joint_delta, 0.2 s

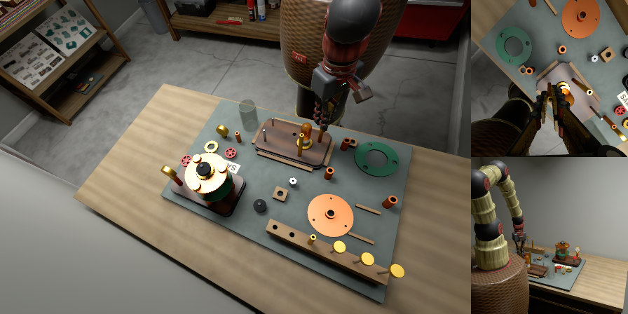R joints -34 -18 89 75 -1 33 142, 379 235 148, 0 -1 -100, 95 -30 0, 9. Torso joints 414. Base. Camera 753 421 668, -22 -47 -85, -72 67 -19

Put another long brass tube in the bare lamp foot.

R498512504492493492507492 B500500500
